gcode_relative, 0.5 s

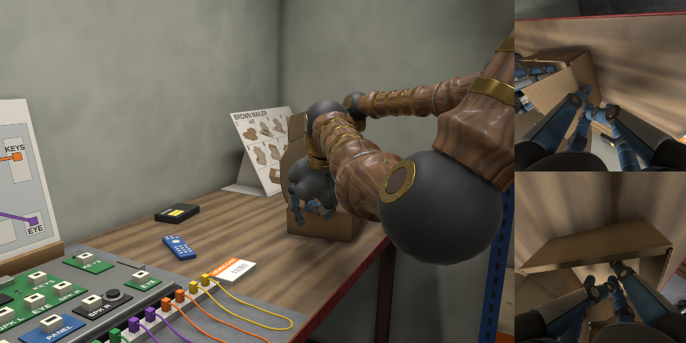R 824 -41 38, -4 28 -96, -90 41 16, 0, tips 0 29 160, 31 8 190, -1 37 190, -32 4 190. L 691 150 80, 45 -35 -83, -81 23 -54, 0, tips 0 -24 161, 32 -5 190, -1 -34 190, -32 -4 190. Base. Camera -33 815 401, 80 -56 -22, -57 -82 1

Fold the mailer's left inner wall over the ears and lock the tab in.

T1 M100 (index) 4.7 -3.3 0.1
T2 G91 G1 X23.2 Y-24.0 Z18.7 A-9.5 B1.4 C17.6 S0.0
T2 M100 (thumb) 0.0 -1.0 -0.8
T2 M100 (index) 1.2 -0.7 -0.1
T2 M100 (middle) 0.8 3.4 -1.2
